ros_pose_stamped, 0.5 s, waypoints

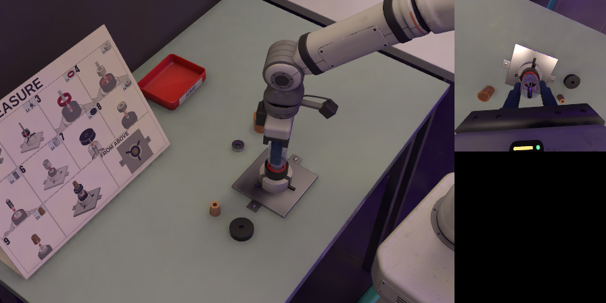R 410 214 108, 0 0 -100, -52 86 0, 37. Base. Camera -106 903 1108, 45 -47 -76, -73 -69 0
pose: {position: {x: 0.4105, y: 0.2137, z: 0.1076}, orientation: {x: -0.269, y: 0.963, z: 0.000, w: 0.000}}
gripper: {position: 0.0373}
base: {forward: 0.0000, left: 0.0000, turn_left: 0.000}

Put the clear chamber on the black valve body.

pose: {position: {x: 0.4111, y: 0.2129, z: 0.1005}, orientation: {x: -0.268, y: 0.963, z: 0.000, w: 0.000}}
gripper: {position: 0.0314}
base: {forward: 0.0001, left: 0.0000, turn_left: 0.000}
